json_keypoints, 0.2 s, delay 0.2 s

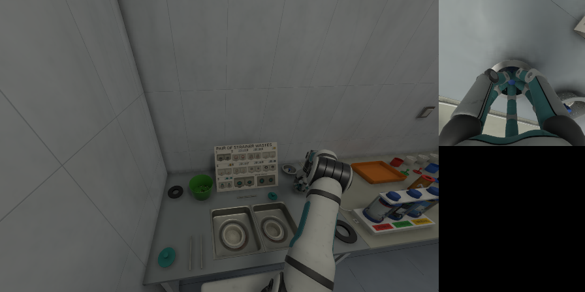R 587 -427 884, 0 0 -100, 88 -48 0, 10, tips 0 -12 147, 12 -4 146, 8 10 147, -8 11 147, -12 -4 147. Base. Camera 31 173 1649, 81 -10 -57, -13 -99 0
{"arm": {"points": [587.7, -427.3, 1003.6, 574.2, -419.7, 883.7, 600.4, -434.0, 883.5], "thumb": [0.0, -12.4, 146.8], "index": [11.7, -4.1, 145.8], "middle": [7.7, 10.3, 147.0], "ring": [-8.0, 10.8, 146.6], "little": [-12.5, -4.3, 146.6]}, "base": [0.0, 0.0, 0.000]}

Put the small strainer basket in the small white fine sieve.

{"arm": {"points": [587.8, -427.1, 1023.3, 578.7, -422.1, 903.4, 596.2, -431.6, 903.3], "thumb": [0.0, -5.6, 142.9], "index": [3.4, -1.1, 141.0], "middle": [0.8, 1.6, 140.4], "ring": [-2.0, 3.8, 141.6], "little": [-3.1, -1.2, 140.7]}}
